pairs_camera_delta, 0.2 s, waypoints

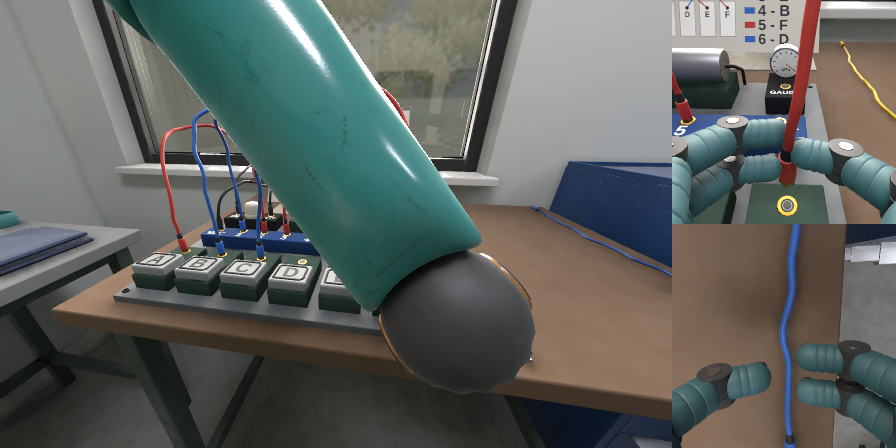R 594 79 327, -1 93 37, 99 7 -14, 14, tips 0 -16 129, 12 15 130, -12 15 130. L 91 19 354, 13 -13 98, 99 10 -11, 3, tips 0 12 130, 12 -6 132, -12 -8 130. Base. Head 0 23. Camera 251, 0 -92 -39

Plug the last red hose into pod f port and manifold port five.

R: grip=+1 thumb thumb_x=+0 thumb_y=-1 thumb_z=+0 index index_x=+0 index_y=+0 index_z=+0 middle middle_x=+0 middle_y=+0 middle_z=+0 | L: position x=-2 y=+11 z=+1 rotation rx=-2.5 ry=-3.0 rz=-0.7 grip=-3 thumb thumb_x=+0 thumb_y=-11 thumb_z=-7 index index_x=+0 index_y=+10 index_z=-7 middle middle_x=+0 middle_y=+8 middle_z=-5
